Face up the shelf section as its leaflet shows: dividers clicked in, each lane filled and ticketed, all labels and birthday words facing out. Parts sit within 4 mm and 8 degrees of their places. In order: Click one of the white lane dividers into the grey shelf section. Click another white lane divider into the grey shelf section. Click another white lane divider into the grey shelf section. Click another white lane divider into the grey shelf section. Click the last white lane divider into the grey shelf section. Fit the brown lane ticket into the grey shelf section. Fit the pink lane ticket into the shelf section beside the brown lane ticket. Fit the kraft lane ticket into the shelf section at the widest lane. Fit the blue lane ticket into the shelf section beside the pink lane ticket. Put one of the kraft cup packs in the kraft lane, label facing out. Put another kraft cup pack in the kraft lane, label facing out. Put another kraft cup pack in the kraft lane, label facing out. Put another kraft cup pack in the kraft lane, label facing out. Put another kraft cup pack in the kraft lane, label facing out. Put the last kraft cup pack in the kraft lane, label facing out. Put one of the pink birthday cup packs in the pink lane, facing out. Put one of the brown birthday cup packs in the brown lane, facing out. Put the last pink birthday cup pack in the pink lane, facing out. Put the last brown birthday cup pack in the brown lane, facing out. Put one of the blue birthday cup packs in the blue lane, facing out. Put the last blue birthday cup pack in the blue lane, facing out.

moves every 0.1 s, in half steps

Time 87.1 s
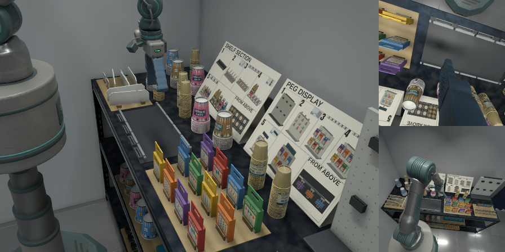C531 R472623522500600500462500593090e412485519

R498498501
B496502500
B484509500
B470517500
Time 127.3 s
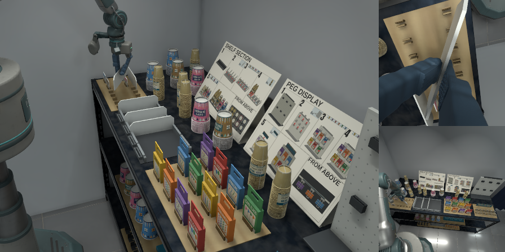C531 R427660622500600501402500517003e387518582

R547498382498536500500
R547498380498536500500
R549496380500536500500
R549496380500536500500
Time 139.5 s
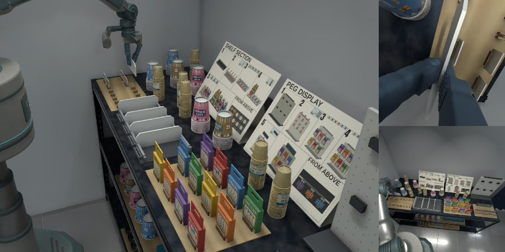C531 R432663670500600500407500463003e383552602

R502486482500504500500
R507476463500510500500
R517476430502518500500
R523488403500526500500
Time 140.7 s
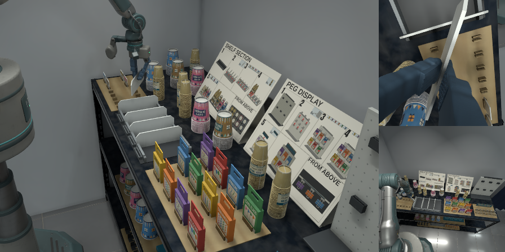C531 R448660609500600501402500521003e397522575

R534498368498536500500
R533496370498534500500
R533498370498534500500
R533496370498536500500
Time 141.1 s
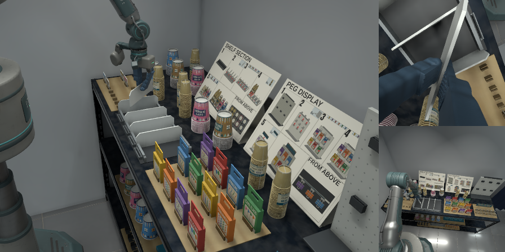C531 R455660583500600500410500544003e404518561

R534498368498536500500
R531498370500536500500
R531498370500536500500
R533496370498536500500
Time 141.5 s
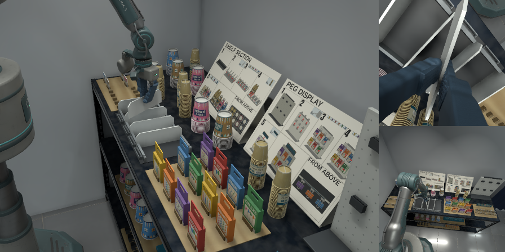C531 R462660556500600501425499566003e409516545

R533496370498536500500
R533498372498536500500
R533502372498536500500
R533508372498534500500
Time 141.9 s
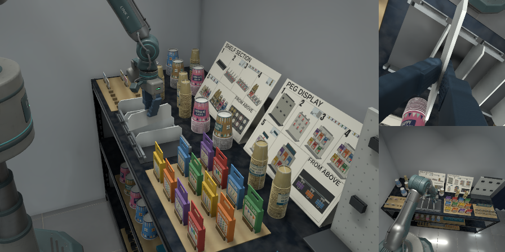C531 R468661529500600501444499583003e413517528

R531530380498532500500
R528550394498530500500
R519552422498522500500
R512538451499514498500
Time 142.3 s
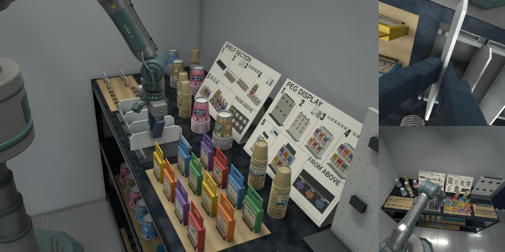C531 R474670509499600501460499592003e418526515

R503518478
hold
R498498501
hold
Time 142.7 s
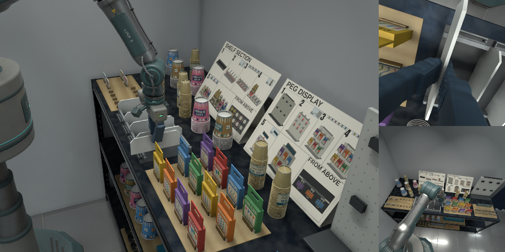C531 R474672508500600500462500592003e419528513

hold
hold
R497498503
R497498505
hold
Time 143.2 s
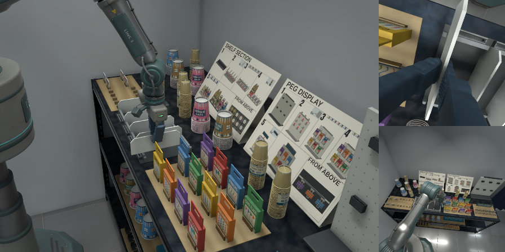C531 R474672508500600500462500592003e419529513

hold
hold
R515500508
R531506516
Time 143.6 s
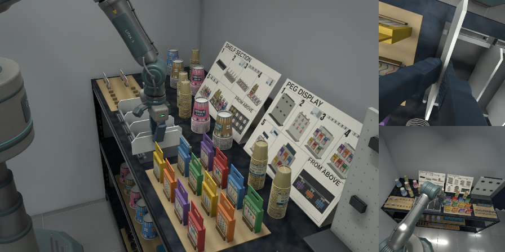C531 R476672509500600500462500592003e420529514

R540510522500502502500
R538510521
R525504514
R513502507
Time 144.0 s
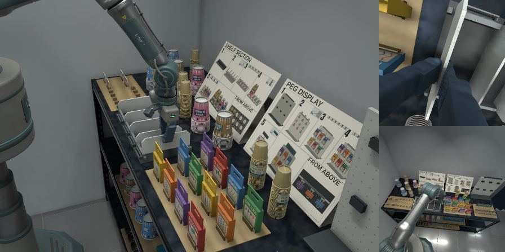C531 R483675512499600500462500593003e422536516

R503504503
R500512502
R498522501
R496528499
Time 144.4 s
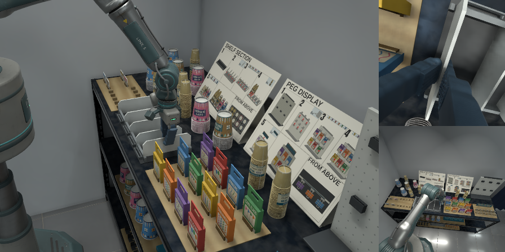C531 R484678512499600500462500592003e423538516

R496528501
R498520501500500498500
R498514501
R498514501
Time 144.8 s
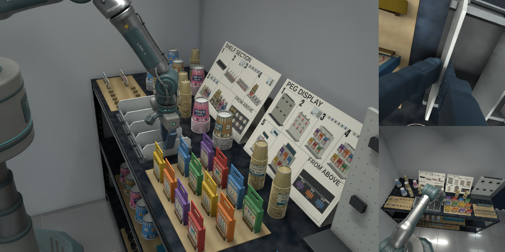C531 R484681512499600500462500592003e424542516

hold
hold
R498502501
R498492501
R498490501
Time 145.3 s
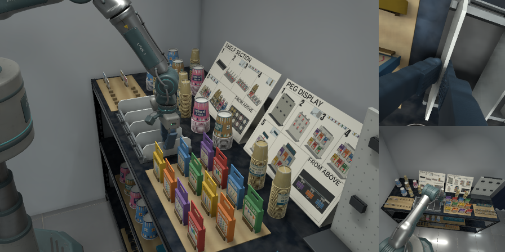C531 R484681512499600500462500592003e424542516

hold
hold
R498490501500500500510
R498490501500500500507
hold
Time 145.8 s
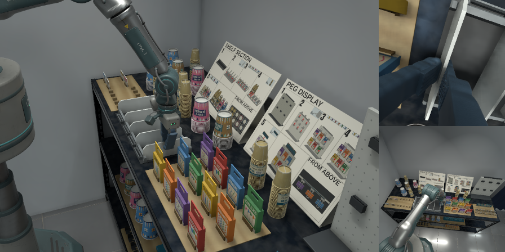C531 R484681512499600500462500592011e424541516

hold
R496490501
R495478503
R495456505
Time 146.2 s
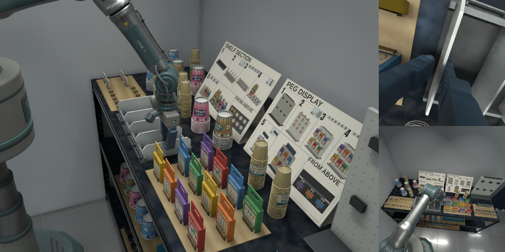C531 R483679513499600500462500592013e424539516

R494434507
R488432518500496500500
R477452536500488500500
R462476563500480500500
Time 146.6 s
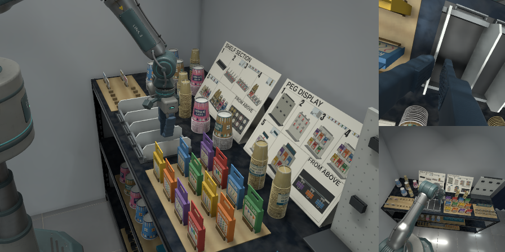C531 R481667516500600500459500591013e420529519

R450490587500472498500
R440496603500468498500
R435496610502466499500
R434496612502464499500
